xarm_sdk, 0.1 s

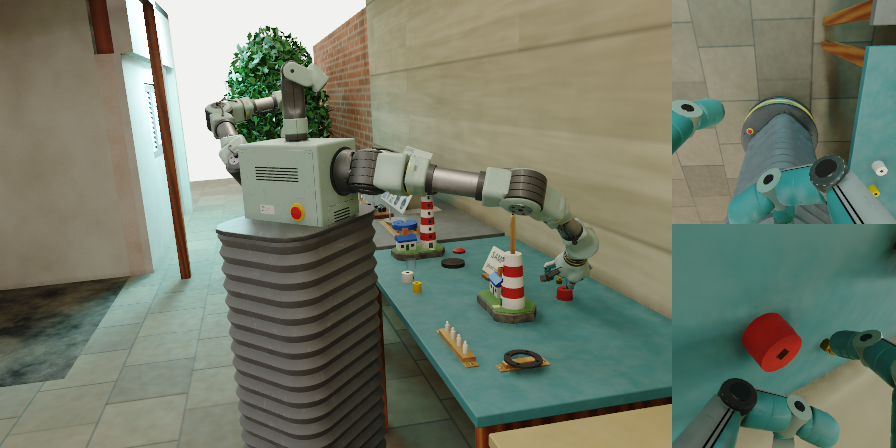R 497 -580 52, 61 28 -74, 68 30 67, 62, tips 0 27 107, 39 23 146, -39 22 147. L 474 400 387, -1 0 -100, 96 -28 -1, 76, tips 0 -26 104, 49 -28 147, -49 -28 146. Base. Camera -1108 -970 643, 78 59 -23, 59 -81 -7
right.set_servo_cartesian([496.8, -580.5, 51.6, 137.8, -0.1, 114.2])
right.set_gripper_position(373)
right.move_thumb(0.0, 27.0, 107.5)
right.move_index(39.3, 22.7, 146.4)
right.move_middle(-39.3, 22.2, 146.6)
left.set_servo_cartesian([473.8, 399.7, 386.9, -179.6, 0.1, 73.6])
left.set_gripper_position(457)
left.move_thumb(0.0, -26.0, 104.2)
left.move_index(48.7, -27.5, 146.7)
left.move_middle(-49.0, -28.2, 146.4)
base.move(0.0, 0.0, 0.0)

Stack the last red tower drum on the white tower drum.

right.set_servo_cartesian([496.5, -579.9, 50.8, 137.9, -0.1, 114.2])
right.move_thumb(0.0, 27.2, 106.9)
right.move_index(39.2, 22.3, 146.5)
right.move_middle(-40.1, 21.5, 147.0)
left.set_servo_cartesian([473.9, 399.7, 386.8, -179.6, 0.1, 73.6])
left.set_gripper_position(455)
left.move_thumb(0.0, -26.0, 105.2)
left.move_index(48.6, -27.5, 146.6)
left.move_middle(-48.8, -28.2, 146.3)
base.move(0.1, 0.1, 0.0)
